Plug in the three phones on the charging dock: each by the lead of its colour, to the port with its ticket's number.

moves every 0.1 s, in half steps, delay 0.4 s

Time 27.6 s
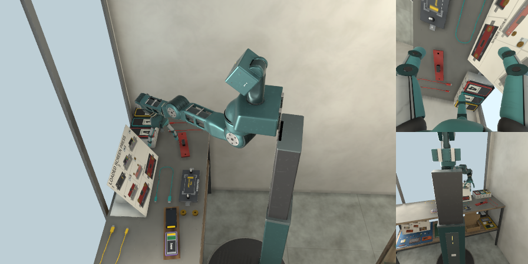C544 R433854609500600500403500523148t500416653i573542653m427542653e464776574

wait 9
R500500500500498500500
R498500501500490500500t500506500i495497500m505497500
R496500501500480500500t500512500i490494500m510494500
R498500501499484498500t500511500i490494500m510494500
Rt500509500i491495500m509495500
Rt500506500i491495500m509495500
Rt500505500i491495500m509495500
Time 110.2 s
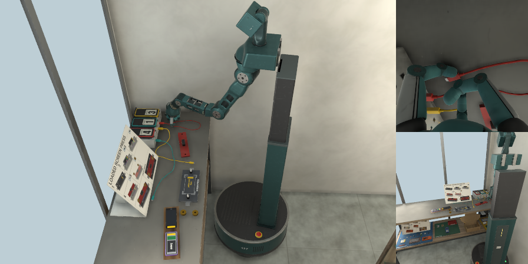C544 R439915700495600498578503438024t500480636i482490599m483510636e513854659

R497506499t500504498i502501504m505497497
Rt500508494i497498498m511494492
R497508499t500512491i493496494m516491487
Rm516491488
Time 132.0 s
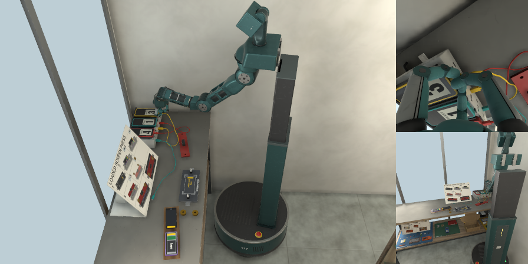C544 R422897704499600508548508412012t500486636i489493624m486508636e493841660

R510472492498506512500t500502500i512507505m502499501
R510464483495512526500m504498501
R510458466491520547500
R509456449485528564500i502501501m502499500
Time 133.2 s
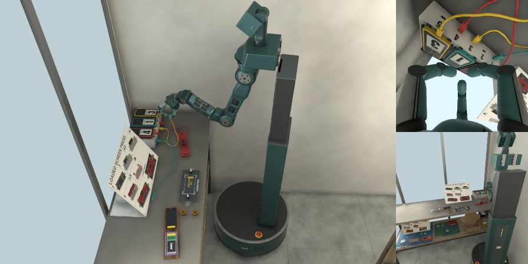C544 R425876681427569494505496400023t500480637i517510636m482510637e524859648

R501490402416522537500
R499496403411522532500
R499500403408520524500
R500504400408518518500
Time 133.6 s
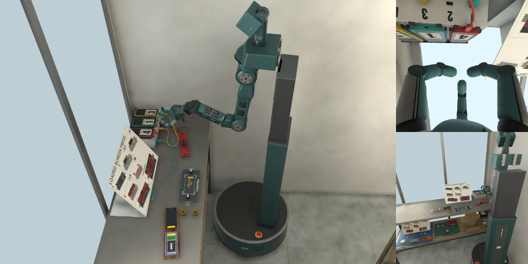C544 R425870660405528486496445417023t500480637i517510636m482510637e540863642

R500510400408518512500
R499514403407520505500
R498518404407520499500
R498524404406520493500
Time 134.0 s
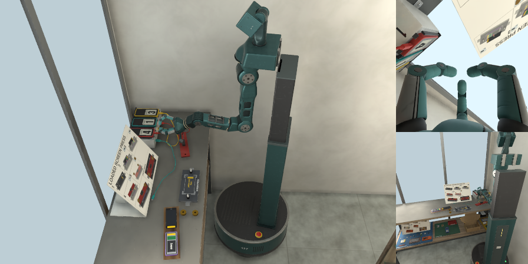C544 R425868639400499494502405468023t500480637i517510636m482510637e547863640

R498528406408520486500
R497530408408522481500
R497534408410524476500
R498538410413526471500
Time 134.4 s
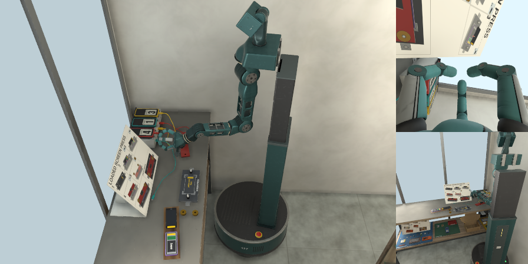C544 R425872618401498512506406535023t500480637i517510636m482510637e546863640

R499542412417528465500
R497546413420530462500
R497552413422534456500
R496556415427536452500
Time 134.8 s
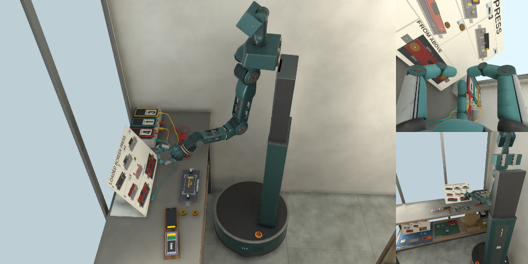C544 R425880598406525522506448585023t500480637i517510636m482510637e538863635

R496560422436536448500
R497560430445534449500
R500546446460526460500
R501528465475518471500
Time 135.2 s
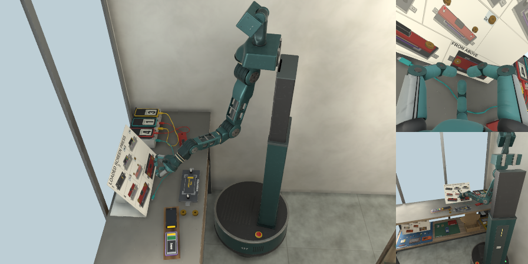C544 R424891579424563517522500598023t500480637i517510636m482510637e527860626

R502512484488510486500
hold
hold
hold
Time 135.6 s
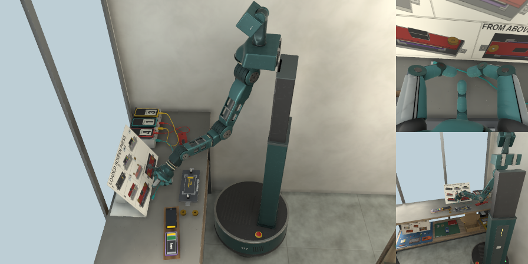C544 R425903565452588504547521586023t500480637i517510636m482510637e515853617

Rm505497501
hold
Rm508495494
Rm508495494
Rm508495494
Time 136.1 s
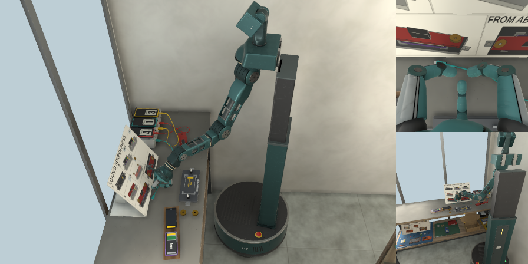C544 R425904564456590503550522584023t500480637i517510636m482510637e513852616

Rm508496493
Rm507496493
Rm507496493
Rm507496492
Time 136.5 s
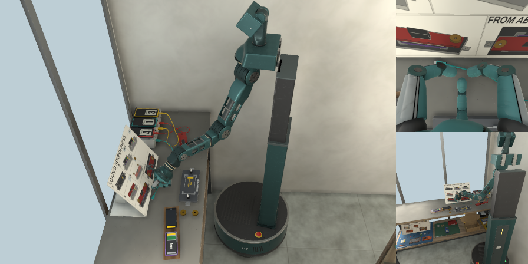C544 R425904564456590503550522584018t500480637i517510636m489506635e513852616

Rm506496492
Rm506497492
Rm505497492
R498504501m505497492
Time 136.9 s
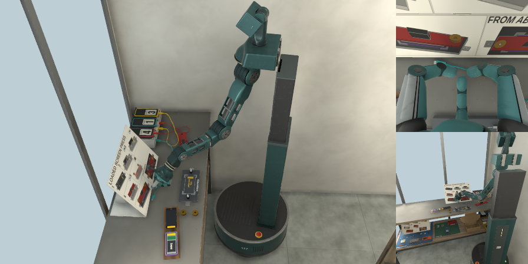C544 R425904564455590503550522584011t500480637i517510636m499501626e513852616

R491518499m505497493
R483530496m505497494
R481538495m504497494
R484540498m504498494
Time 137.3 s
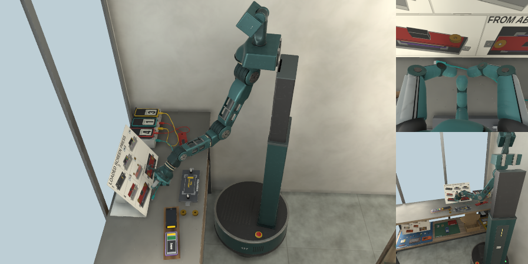C544 R425904564455590503550522584014t500480637i517510636m506497617e513852616

R491534499m504498494
R498524501m504498495
R511512500m504498495
R523504499m504498495
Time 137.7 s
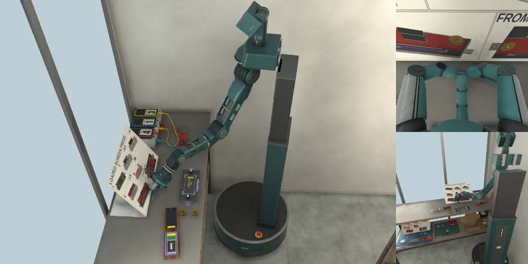C544 R423909564456590503550522584018t500480637i517510636m511494610e510850614

R532502498
R536502498
R538502498
R539502499
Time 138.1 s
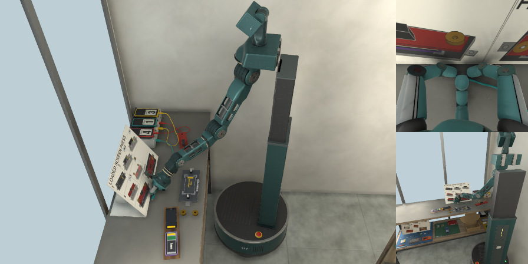C544 R421915563455590503550522584022t500480637i517510636m515491603e508849613

R538502498
R538502498
R532502500
R525502498
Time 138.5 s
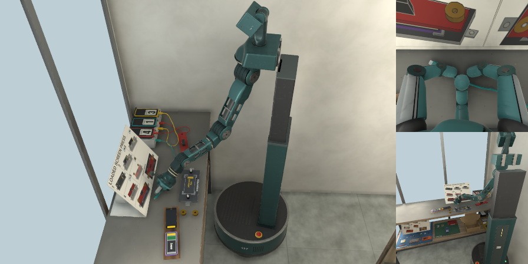C544 R429915563455589503550523584024t500480636i517510636m519489599e514853615

R514502498
R504502500
hold
hold
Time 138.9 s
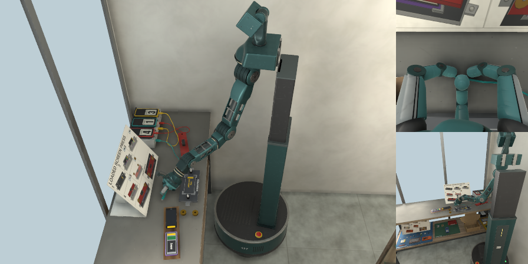C544 R436915562455589502550523584024t500480636i517510636m519489599e521856618

hold
R500494500t500501500m477513530
R500482500503498501500m466520535
R499464498508488510500m467519532
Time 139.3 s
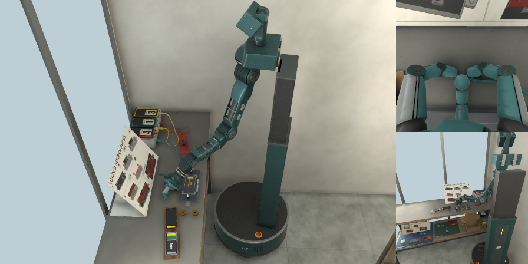C544 R438915562455589503550522584024t500480636i517510636m519489599e522856618

R501450497519478520500
R503440497534464536500t500499500m490506506
R505438496545454547500
R505442496553448550500
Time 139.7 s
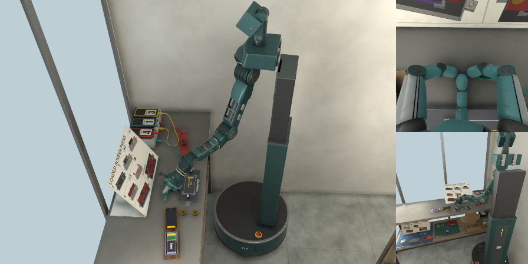C544 R438912562454589503548522585011t500481636i517510636m498501627e522857618

R504450494559448549500
R501456493562448550500
R502460495564450552500
R502466495565450549500
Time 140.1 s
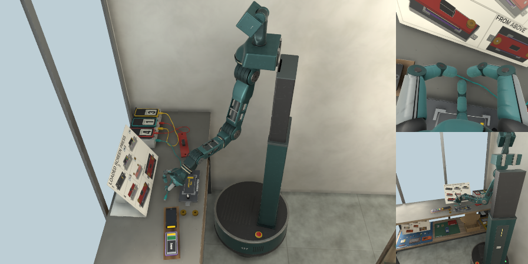C544 R438900562430571508518506598023t500480636i517510636m483510636e527859621

R502468495567452548500
R500470496569452547500
R502474495569452547500
R501478493568454546500
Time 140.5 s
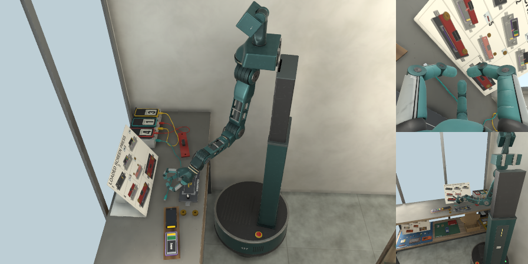C544 R438890561409541504489467594023t500480636i517510636m483510636e533860624

R500482494570454545500
R500484494572454544500
R500488494572454544500
R500492494571454542500
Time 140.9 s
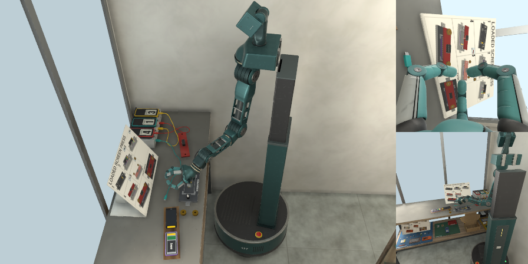C544 R439882559403507478482417552023t500480636i517510636m483510636e536862628

R500496494573454542500
R500500494572454540500
R500504494574454539500
R501508491576452538500
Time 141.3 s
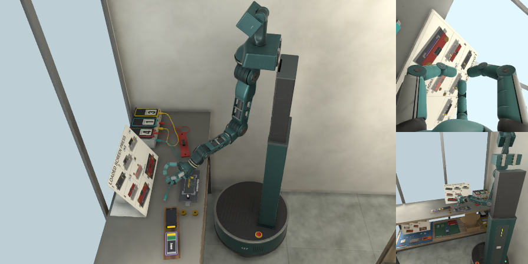C544 R439879556415497447504400499023t500480636i517510636m483510636e537862631

R501510491575452536500
R499516492574452534500
R499520492573450531500
R499524492574448528500
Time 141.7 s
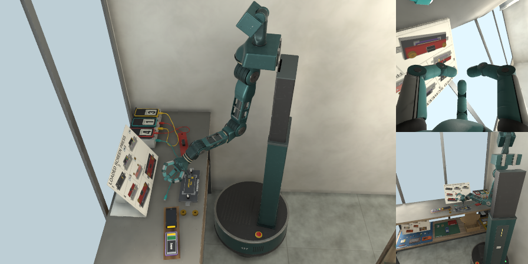C544 R440880554438512423540420456023t500480636i517510636m483510636e536862631

R499526492576448527500
R500530489577446525500
R499534487577446518500
R497542488574446513500
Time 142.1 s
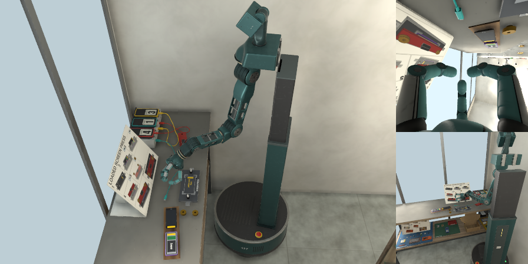C544 R440884552461544419574463444023t500480636i517510636m483510636e530861628

R497548488575444508500
R495548489574446500500
R498542490567450494500
R500528496551462492500
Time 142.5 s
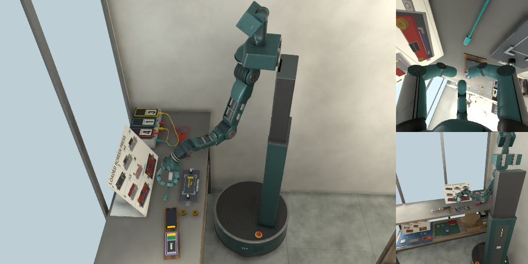C544 R440892551480580443595502470023t500480636i517510636m483510636e521857620

R503516501533474495500
R503504501516488498500
hold
R501498502500500500500
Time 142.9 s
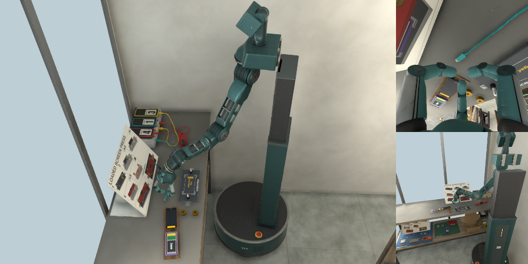C544 R440903550495599485599507511023t500480636i517510636m483510636e510847607

hold
hold
Ri495497501
hold
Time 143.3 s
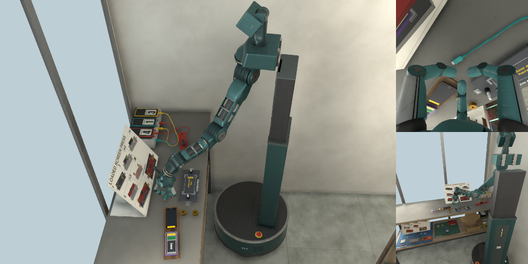C544 R440904550498600495598503520023t500480636i517510636m483510636e507842602

R500500500i492495494
Ri492495494
Ri492495493
Ri493496493
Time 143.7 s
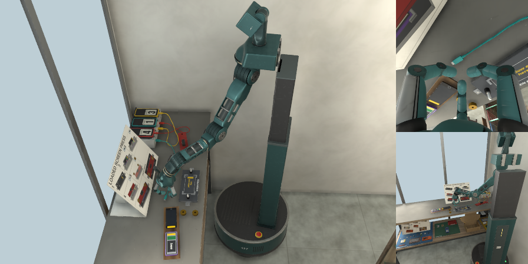C544 R440904550498600495598503520022t500480636i515509637m483510636e507842602

Ri493496493
Ri493496492
Ri494496492
Ri494496492
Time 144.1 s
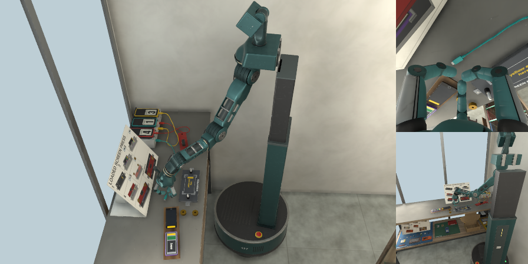C544 R440904550498600495598503520015t500480636i506503631m483510636e507842602

Ri494497492
Ri495497492
R498502501500498500500i495497492
R496510506500494500500i495497493
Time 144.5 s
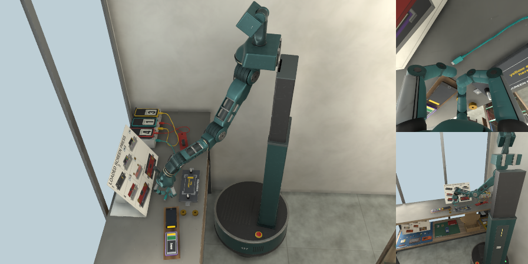C544 R440904550498600495598503520011t500480636i499499623m483510636e507842602

R491520515500490500500i495497495
R489532520500488500500i496497495
R486538519500486500500i496498495
R493538514i496498495
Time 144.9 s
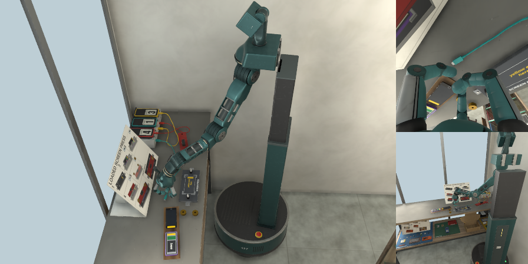C544 R440904550498600495598503521016t500480636i492495612m483510636e507842602

R498530505i496498495
R500520500i496498495
R499512498i496498495
hold
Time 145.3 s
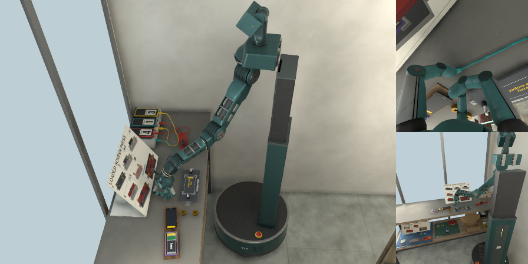C544 R438911554499600495595503530020t500480636i487492606m483510636e505843604

hold
R500504500t500504500i510506522m502499500
Rt500507500i522513537m504498500
R500506500
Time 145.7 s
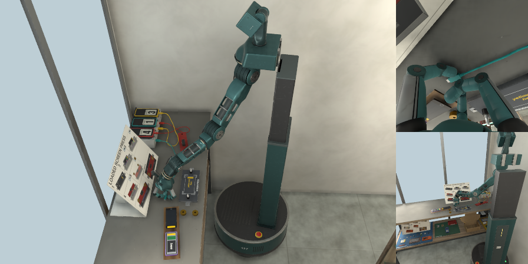C544 R438915554498600495595503530023t500480636i482490600m483510636e504842604

R500504500t500505501m504498501
R500504500t500500501i507504508m499500501
Rt500502499i504502506m502499499
R499508498t500506496i499499501m508496494
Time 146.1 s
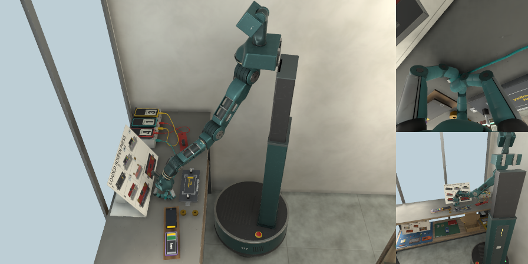C544 R437915554498600495595503530010t500485636i493496625m485509636e504842603

Rt500510493i494497497m513493490
Rt500511492i494496496m514492489
R502506499t500511492i494496496m514492489
Rt500511493i495497498
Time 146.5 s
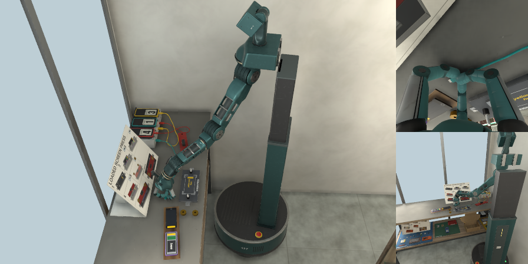C544 R437915554498600495595503530006t500486637i497498630m486508637e504841603

hold
hold
R501502502
R503494501
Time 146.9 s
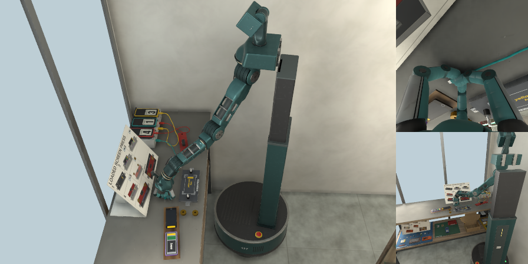C544 R437915553498600495595503530006t500488635i493496628m488507635e503841603

R503482501
R500466500
R500460500
R502472499
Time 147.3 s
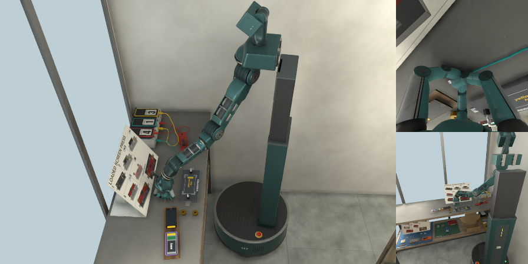C544 R437915553498600495595503530009t500488635i489494626m488507635e503841603

R502488499500498500500
R500498500
hold
hold
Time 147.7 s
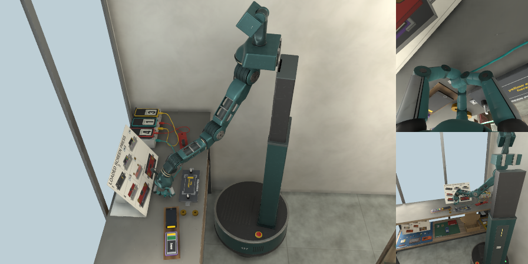C544 R437908553498600495595503530009t500488635i489494626m488507635e505843604

hold
R499494509500504500500
R497486519500506500500
R495474535500512500500
R493464551502516499500
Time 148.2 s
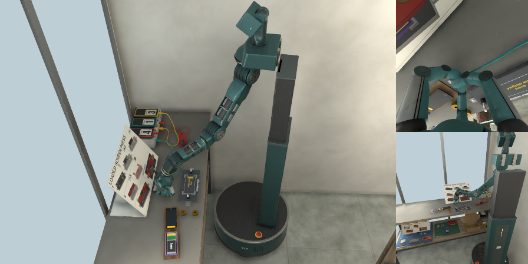C544 R438908553498600495595503531009t500488635i489494626m488507635e505843604

R492458566502520499500
R493454578502524499500
R493456585502528499500
R492460587504528498500
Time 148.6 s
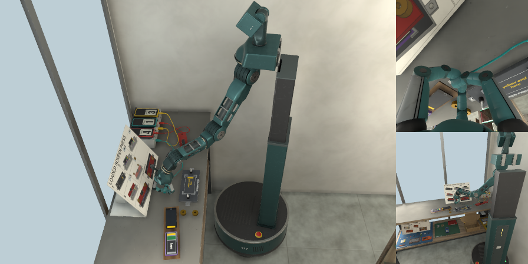C544 R437905557498600495597503526009t500488635i489494626m488507635e506845607

R493464589504528498500
R493468589503530497500
R492472592503530497500
R490476593504530498500
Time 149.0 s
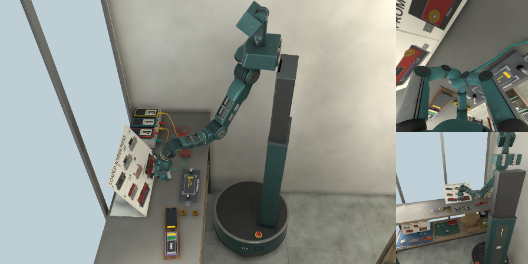C544 R435895573497600496600503509009t500488635i489494626m488507635e508849614

R491480594502530499500
R491482594502530499500
R491484594504530498500
R491488594503530497500
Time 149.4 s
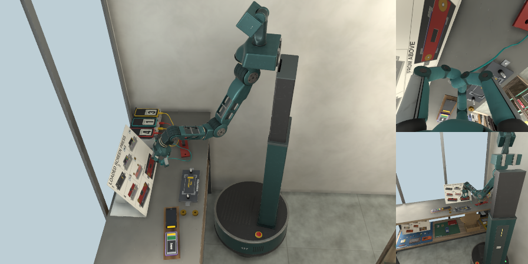C544 R434888593498600498599502487009t500488635i489494626m488507635e508851620

R491494594503532497500
R491498594503532497500
R492502596502530499500
R492504596502530499500t500511492
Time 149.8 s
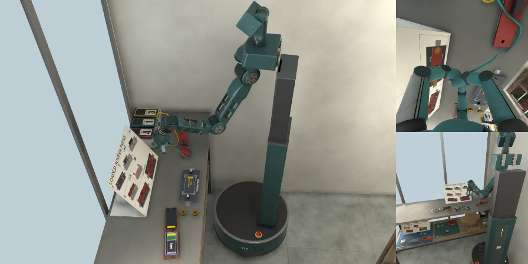C544 R432884613499600500594501465009t500488635i489494626m488507635e507852627

R492510596501530497500
R489512595501530497500
R490518593504530498500
R490522593504530498500
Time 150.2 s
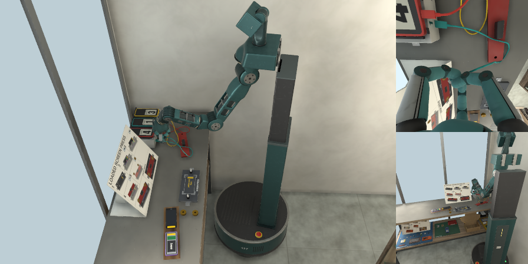C544 R430883631501600501584500446009t500488635i489494626m488507635e504851633

R491528590501530497500
R492530587501528497500
R492532577502524499500
R495530562502520499500
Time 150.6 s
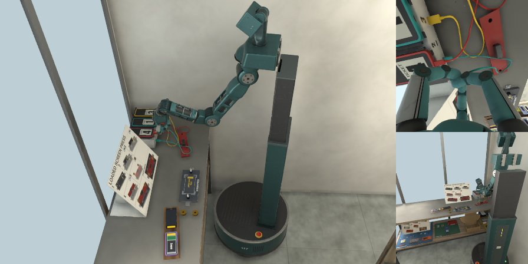C544 R428886655503600501568499427009t500488635i489494626m488507635e501850641

R498524544500514500500
R500514526501508502500
R501506513503504501500
hold
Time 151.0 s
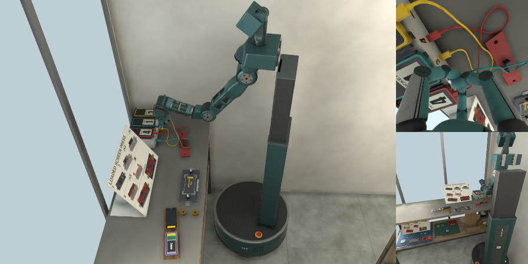C544 R426893673505600501551498414009t500488635i489494626m488507635e497846648

hold
R499500498
Rt500513491i498499498m515491489
R493502499501500502500t500513490i498499497m516491488
